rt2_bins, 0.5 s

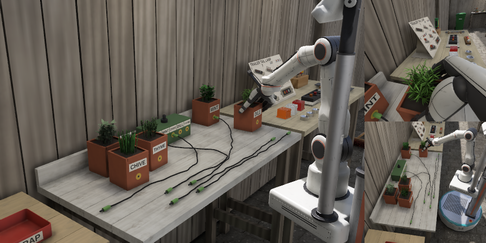R 700 -146 969, 63 20 -75, 35 -93 5, 104, tips 19 -1 178, 28 125 178, 5 125 178, -19 125 173, -41 125 155. Base. Camera -813 1206 1573, 80 -50 -33, -53 -85 0

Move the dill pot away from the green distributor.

0 128 135 133 128 128 128 88 128 128 128 128 128 128 128 128 128 128 128 128 128 128 128 128 128 128
